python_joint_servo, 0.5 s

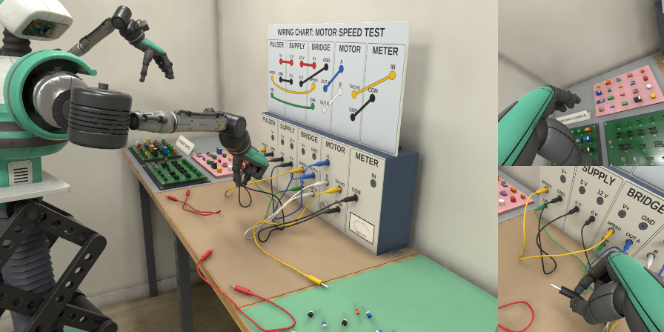R joints 91 106 -98 118 92 -39 20, 416 -402 123, 0 32 -95, 100 -8 -3, 0, tips 15 37 124, 16 58 126, 7 45 63, -11 42 56, -22 42 51. L joints 98 40 -62 108 65 -100 58, 512 113 353, 0 0 -100, -100 0 0, 96, tips 15 12 123, 21 -106 124, 4 -106 125, -13 -107 122, -28 -104 102. Torso joints 256. Base. Camera -320 -1164 510, 67 67 -31, 70 -71 -1
right.servo_j([1.597, 1.845, -1.708, 2.055, 1.601, -0.687, 0.354])
right.gripper.move(0.000)
right.move_thumb(0.015, 0.037, 0.124)
right.move_index(0.016, 0.058, 0.126)
right.move_middle(0.007, 0.045, 0.063)
right.move_ring(-0.011, 0.042, 0.056)
right.move_little(-0.022, 0.042, 0.051)
left.servo_j([1.702, 0.706, -1.077, 1.882, 1.140, -1.751, 1.019])
left.gripper.move(0.096)
left.move_thumb(0.015, 0.012, 0.123)
left.move_index(0.021, -0.106, 0.124)
left.move_middle(0.004, -0.106, 0.125)
left.move_ring(-0.013, -0.107, 0.122)
left.move_little(-0.028, -0.104, 0.102)
torso.move(0.256)
base.move(0.000, 0.000, 0.000)

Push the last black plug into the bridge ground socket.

right.servo_j([1.569, 1.819, -1.642, 2.110, 1.251, -0.773, 1.021])
right.move_thumb(0.017, 0.049, 0.120)
right.move_index(0.018, 0.046, 0.122)
right.move_ring(-0.011, 0.043, 0.056)
right.move_little(-0.021, 0.042, 0.051)
